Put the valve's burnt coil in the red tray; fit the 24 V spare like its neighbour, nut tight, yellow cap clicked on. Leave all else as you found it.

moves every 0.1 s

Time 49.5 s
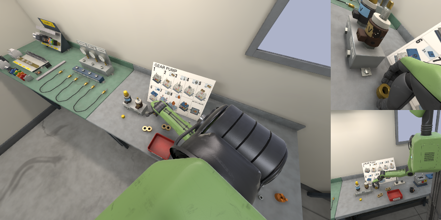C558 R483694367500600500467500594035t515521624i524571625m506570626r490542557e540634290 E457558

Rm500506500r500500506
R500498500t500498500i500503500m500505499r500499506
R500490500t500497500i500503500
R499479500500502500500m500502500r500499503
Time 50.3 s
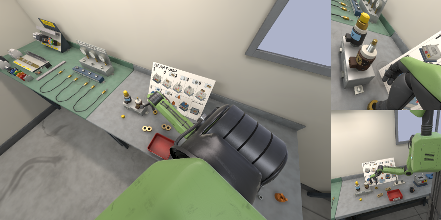C558 R477674370500600500470500596047t515516624i524577625m507578625r490540566e538633293 E457558

R467456513500497500500
R464458512500495500500
R463461508500493500500
R464466504500492500500
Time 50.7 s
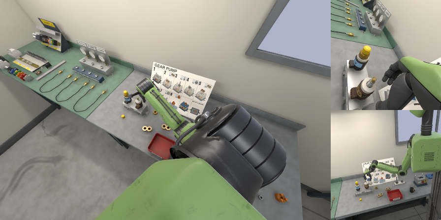C558 R465659374500600500465500594047t515516624i524577625m507578625r490540566e525630301 E457558

R471478498500492500500
R480492495500493500500
R490513494500495500500
R497528497500497500500t500504500i500496500m500496500
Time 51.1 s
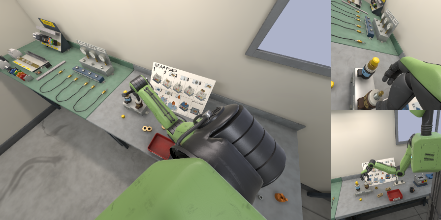C558 R456654373500600500456500590047t515516624i524577625m507578625r490540566e517629302 E457558

R500533499500498500500t500505500i500495500m500495500
R500526500t500505500i500495500m500495500
R500516500t500504500i500495500m500495500
Rt500504500i500495500m500495500
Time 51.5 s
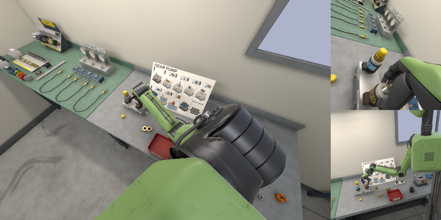C558 R456665372500600500454500589036t515521624i524572625m507572625r490540566e518630299 E457558

R500500500500500500500t500504500i500495500m500495500
Rt500502500i499499500m500499500
Rt500508498i499496499m500496498r500500498
R500500499t501515496i499493498m499493497r500500497
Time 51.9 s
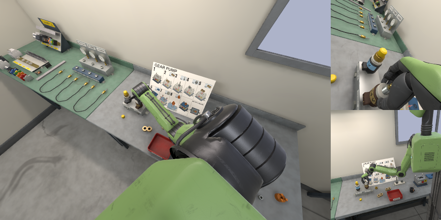C558 R456665372500600500454500589032t515523624i524570626m507570625r490540565e518630299 E457558

R500498499t501517496i499492498m499492497
R500490499t501517496i499491498m500490497r500500497
R500480500500501500500r500500497
R500468500i499490498
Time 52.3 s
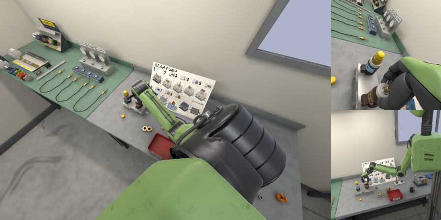C558 R456660372500600500455500589030t515524624i524569625m507570625r490540561e518630299 E457558

R499461498500501500500i499491498r500500497
R497466493500499500500
R495479487500497500500m499491497r500501497
R491500478500493500500
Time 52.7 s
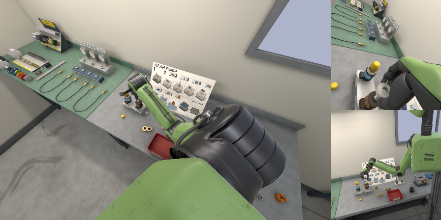C558 R455649369500600500453500588030t515524624i524569625m506570625r490541558e516629301 E457558

R488518472500490500500
R487533468499488500500r500501499
R487540468500488500500
R488546471500489500500
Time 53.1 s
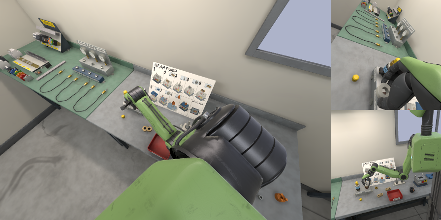C558 R450662357500600500439500579030t515524624i524569625m506570625r490542557e515633290 E457558

R489549474500491500500r500501499
R491551478500492500500
R492551481500494500500
R494546487500496500500
